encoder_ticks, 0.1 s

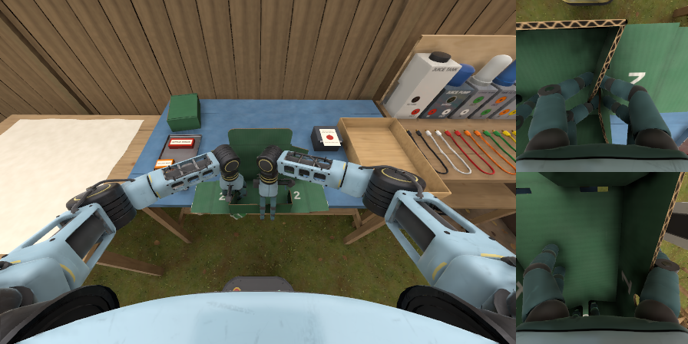R joints 61 17 -87 79 73 -83 -117, 420 -34 826, -17 1 -99, -98 2 17, 112, tips 19 -67 130, 19 67 131, -19 66 131, -19 -66 131. L joints 52 27 -76 87 57 -84 -34, 458 96 826, 1 0 -100, 2 100 0, 0, tips 18 -4 124, 19 -17 129, -19 -7 126, -19 7 126. Torso joints 755. Base. Head 0 54. Camera 121 2 1445, 58 0 -81, 0 -100 0
2741,2247,1053,2950,2877,1102,720,112,19,-67,130,19,67,131,-19,66,131,-19,-66,131,2643,2356,1186,3040,2694,1093,1666,0,18,-4,124,19,-17,129,-19,-7,126,-19,7,126,755,0,0,2048,2048,2666

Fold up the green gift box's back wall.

2761,2311,1057,3102,2846,1077,823,112,19,-66,131,19,64,132,-19,65,132,-19,-64,132,2638,2345,1182,3017,2690,1102,1659,0,18,-24,107,19,4,120,-19,8,118,-19,-8,118,754,0,0,2048,2050,2666
